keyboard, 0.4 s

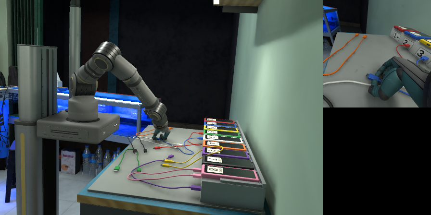R 7 393 1368, -36 86 35, 80 9 60, 3, tips 15 26 90, 15 47 91, 5 36 60. Base. Camera 1250, 1 17 99, 100 -6 0

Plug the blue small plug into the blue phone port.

> d5 r26 w3 e3 x3 thumb 1 1 0 index 1 -1 0 middle 0 0 -4
